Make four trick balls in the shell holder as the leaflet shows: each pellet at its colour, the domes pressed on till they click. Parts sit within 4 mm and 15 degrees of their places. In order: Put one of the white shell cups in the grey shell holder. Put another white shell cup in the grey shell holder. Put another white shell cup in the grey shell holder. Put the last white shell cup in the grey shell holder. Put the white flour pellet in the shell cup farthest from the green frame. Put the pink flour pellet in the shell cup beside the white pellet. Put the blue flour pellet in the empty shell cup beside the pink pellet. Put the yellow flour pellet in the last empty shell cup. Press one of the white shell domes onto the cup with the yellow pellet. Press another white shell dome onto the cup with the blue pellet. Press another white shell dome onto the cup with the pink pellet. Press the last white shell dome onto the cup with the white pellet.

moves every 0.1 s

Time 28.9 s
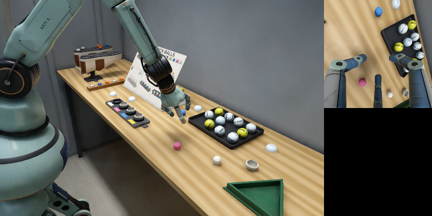C527 R517618470536588531588479457061t500461647i533519647m467520647e445490444

R542505464499514499500
R542506464499514499500
R541507463499514499500
R540507463499513499500
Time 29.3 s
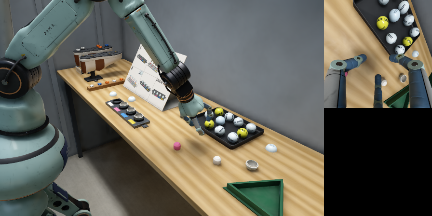C527 R535621454542588522577478440061t500461647i533519647m467520647e453497439

R539508463499513499500
R539509463499513499500
R539510463499514499500
R538510462499514499500
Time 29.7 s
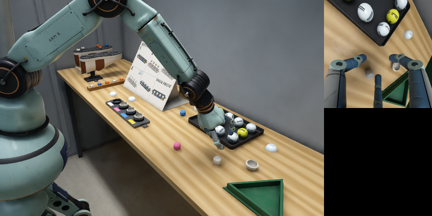C527 R552625437546588513564477427061t500461647i533519647m467520647e461507433

R538510463499514499500
R536510463500513498500
R530508469500511498500
R523506477499509499500
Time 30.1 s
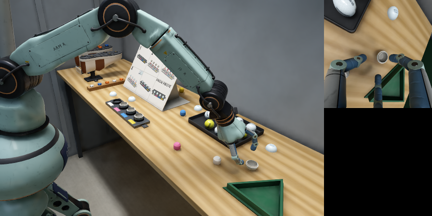C527 R566629422549587504550476416061t500461647i533519647m467520647e468518427

R513504488499505499500
hold
hold
hold
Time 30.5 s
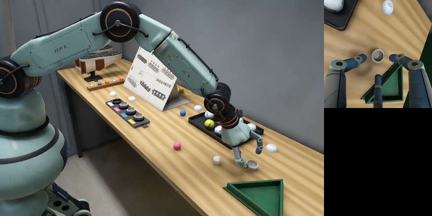C527 R568630420550587502547475415061t500461647i533519647m467520647e469521426

hold
R510505502
R520510503
R521513503
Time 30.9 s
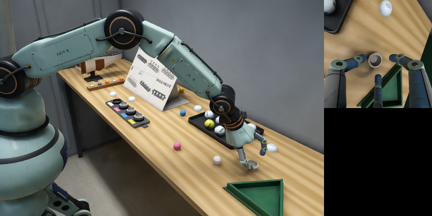C527 R574632421549587502547475415061t500461647i533519647m467520647e471526426

R517512502
R510510501
R505509501t500506500i495497500m505497500
R502506501m509494500
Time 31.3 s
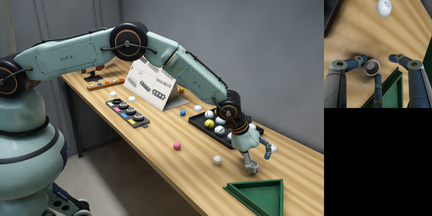C527 R578637421549587502547475415056t500464647i531518647m469518647e474534426

R500504500t500506500i495497500m505497500
R500501500t500506500i495497500m504497500
Rt500502499i498499499
Rt500504498i494497498m506496498
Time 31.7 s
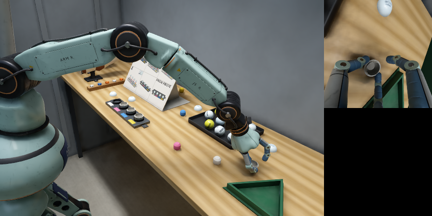C527 R578637421550587502547475415046t500469647i526515646m473516647e474535426

Rt500507497i491495496m511493495
R500499500t500508498i491495497m511493496
R500493500t500509498i493496498m510492497
R498485502m507491497
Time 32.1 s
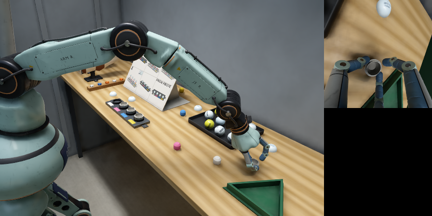C527 R578636421550587502547475415036t500470646i517510643m478517646e474534426

R492478510500497500500t500509497m506490497
R484474520501493500500m506489497
R476476528501490500500
R469479533501489500500
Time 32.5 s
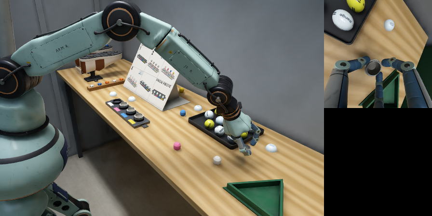C527 R571626429550586507554475420035t500470646i515509643m477517646e469521429

R465483535500488501500
R463486535500488501500m506488496
R461489535500488501500
R461491535500487501500
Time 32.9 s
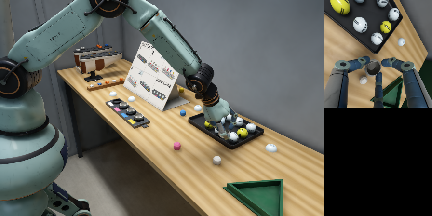C527 R556620445548586515567475430035t500470646i515509643m477516646e461507435

R461494534500487501500
R461496535501487502500
R460497536501486502500
R461497535500486501500
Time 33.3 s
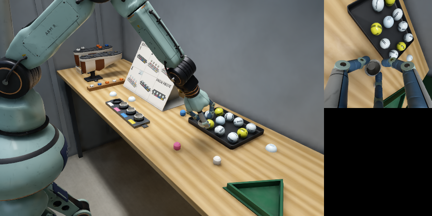C527 R536617462542587525581476447035t500470646i515509643m476516646e453498440

R461498536500486501500
R461498535501487501500
R460498534501487500500
R459498534501487500500
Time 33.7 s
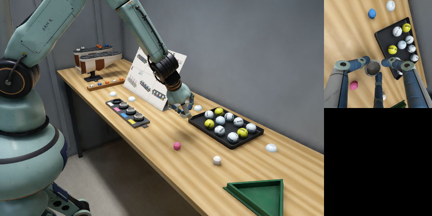C527 R521616475537587532589476462035t500470646i515509643m476516646e446492445

R459498533501487500500
R459498532500487500500
R458499532500486500500m507488496
R458499532501487501500
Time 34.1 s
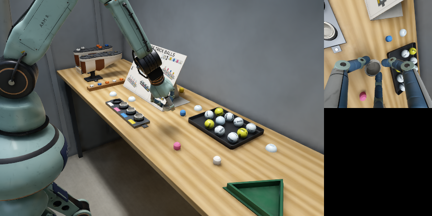C527 R501615492530587540595476482035t500470646i515509643m476516646e439487450

R458500532501487501500
R458501532500487500500
R458502531500487500500
R458502531501487500500
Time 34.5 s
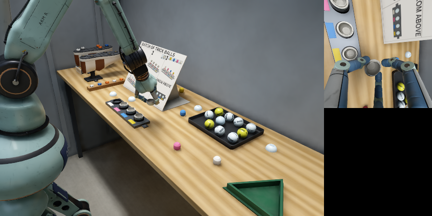C527 R483615506522587545597476500035t500470646i515509643m476516646e434485455

R458502531501486500500
R458503531500486501500
R457503531500487501500
R457504531501487500500
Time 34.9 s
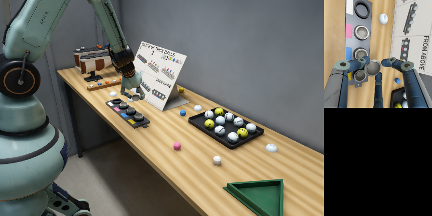C527 R464616519512587548595476519035t500470646i515509643m476516646e429484461

R457505531501486500500m506487496
R457507531500486500500
R459509530500487500500
R461510529501487500500
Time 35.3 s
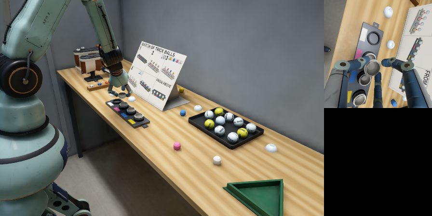C527 R448619531504587549590475536036t500470646i515509643m474514646e425485469

R467511525501489500500
R476510518500491500500
R487506509
Rt500509498m509489496
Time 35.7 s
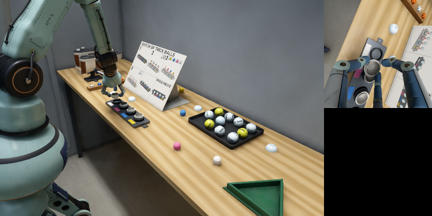C527 R437623539498587550584475547036t500470646i515509643m474514646e423488476

R500500500
hold
R500501502
R500506513
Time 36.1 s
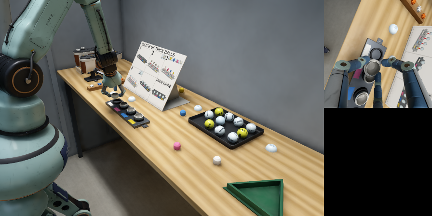C527 R437623540498587550585475547036t500470647i515509643m474514646e423489477

R500511525
R500515526t500508497i501501500m507490496
R500515520
R500514511i502501500
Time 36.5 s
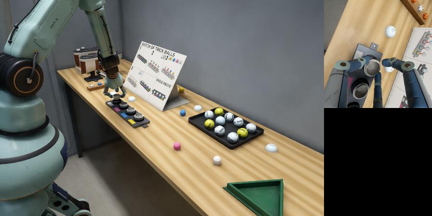C527 R437629550498587550585475547037t500469647i516510643m474514646e425495484

R500512504t500509497i500499500m508490496
R501508501m509489496
R501506500t500507498i499499500m507492497
R500503500t500502499i500501500m502497499
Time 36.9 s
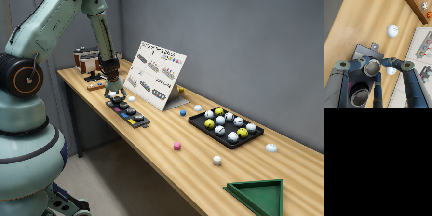C527 R437633550498587550585475547036t500469647i516509643m475515646e426498487

R500502500t500499500i502502500m499500500
Rt500497500i504503500m497501500
Rt500495500i505503500m495502500
Rt500492500i512507502m492504500
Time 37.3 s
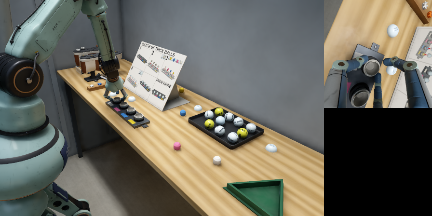C527 R437633550498587550585475547046t500465647i520512643m471516646e426498488

Rt500495500i512507503
Rt500498500i511506503m497502500
R500499500
R500491500
